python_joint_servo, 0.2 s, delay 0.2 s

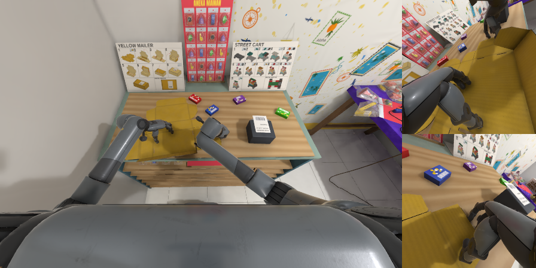R joints 14 12 -46 91 -11 -93 103, 510 -88 16, 0 16 -99, 60 -79 -13, 28, tips 17 17 107, 27 80 111, 6 44 75, -13 40 67. L joints 3 31 -15 102 54 -64 -26, 510 207 27, -7 -10 -99, -71 70 -2, 79, tips 16 3 123, 28 -93 125, 6 -92 123, -17 -93 121. Torso joints 775. Base. Head 0 58. Camera 115 -3 676, 53 0 -85, 0 -100 0
right.servo_j([0.253, 0.217, -0.801, 1.591, -0.197, -1.630, 1.794])
right.gripper.move(0.028)
right.move_thumb(0.017, 0.017, 0.107)
right.move_index(0.027, 0.080, 0.111)
right.move_middle(0.006, 0.044, 0.075)
right.move_ring(-0.013, 0.040, 0.067)
left.servo_j([0.059, 0.546, -0.269, 1.784, 0.939, -1.113, -0.458])
left.gripper.move(0.079)
left.move_thumb(0.016, 0.003, 0.123)
left.move_index(0.028, -0.093, 0.125)
left.move_middle(0.006, -0.092, 0.123)
left.move_ring(-0.017, -0.093, 0.121)
torso.move(0.775)
base.move(0.000, 0.000, 0.000)
head.move(0.001, 1.013)

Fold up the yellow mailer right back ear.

right.servo_j([0.302, 0.219, -0.740, 1.672, -0.003, -1.711, 1.740])
right.gripper.move(0.012)
right.move_thumb(0.017, 0.018, 0.107)
right.move_index(0.026, 0.069, 0.108)
right.move_middle(0.006, 0.044, 0.076)
left.servo_j([0.072, 0.542, -0.278, 1.744, 0.947, -1.119, -0.462])
left.gripper.move(0.076)
left.move_thumb(0.017, 0.000, 0.123)
left.move_middle(0.006, -0.094, 0.124)
left.move_ring(-0.017, -0.095, 0.121)
